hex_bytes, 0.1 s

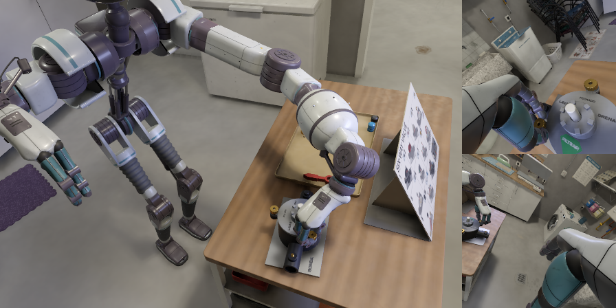R -408 501 491, 0 100 0, 77 0 -64, 119, tips 21 -14 152, 30 130 154, 6 130 155. L 122 875 558, 0 100 -1, 80 1 60, 16, tips 22 -38 153, 34 -75 154, 9 -75 154. Base. Camera 1795, -8 69 72, 99 12 0

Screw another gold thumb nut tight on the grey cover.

8008008008008008000008008008008008008008008008007FE7FE8058177FE80BFBF800800800800800800800800800800800802
